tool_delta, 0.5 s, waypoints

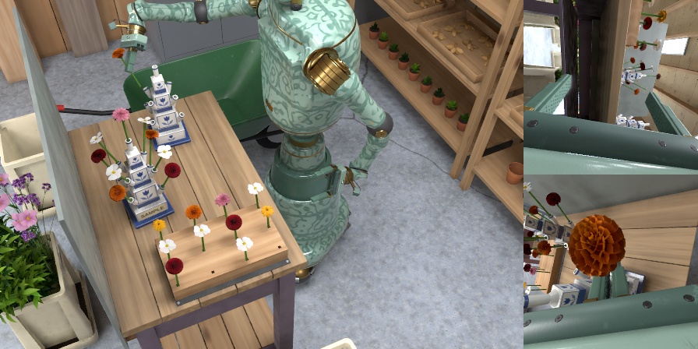R -511 1200 1576, -20 65 -74, -68 45 58, 5. L 161 1547 1297, -83 -17 -53, 9 -98 18, 110. Base. Camera 2330, -2 75 66, 100 3 0

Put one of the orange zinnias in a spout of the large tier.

R467515540507499497501 L500500500500500500500 B500500500
